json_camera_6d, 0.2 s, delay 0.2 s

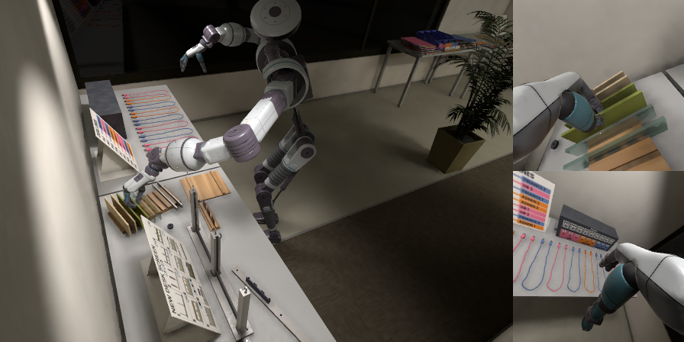R -411 -668 2046, -8 77 63, -100 -3 -9, 119, tips 21 -14 152, 30 130 154, 6 130 155. L -568 145 1455, -19 82 54, 69 -28 67, 2, tips 21 -47 153, 29 -69 155, 6 -70 154. Base. Camera 1150, 8 -77 -63
{"right": {"position": [-0.411, -0.668, 2.046], "rotation": [0.047, 0.631, -0.774, -0.996, -0.034, -0.088], "gripper": 0.119, "thumb": [0.021, -0.014, 0.152], "index": [0.030, 0.130, 0.154], "middle": [0.006, 0.130, 0.155]}, "left": {"position": [-0.568, 0.145, 1.455], "rotation": [-0.697, -0.498, 0.516, 0.692, -0.276, 0.668], "gripper": 0.002, "thumb": [0.021, -0.047, 0.153], "index": [0.029, -0.069, 0.155], "middle": [0.006, -0.070, 0.154]}, "base": [0.000, 0.000, 0.000]}

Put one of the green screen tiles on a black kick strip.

{"right": {"position": [-0.412, -0.668, 2.046], "rotation": [0.047, 0.632, -0.774, -0.996, -0.034, -0.088], "gripper": 0.119, "thumb": [0.021, -0.013, 0.152], "index": [0.030, 0.130, 0.154], "middle": [0.006, 0.130, 0.155]}, "left": {"position": [-0.558, 0.125, 1.429], "rotation": [-0.697, -0.500, 0.514, 0.711, -0.387, 0.588], "gripper": 0.000, "thumb": [0.023, -0.065, 0.147], "index": [0.029, -0.057, 0.151], "middle": [0.006, -0.064, 0.152]}, "base": [0.000, 0.000, 0.000]}
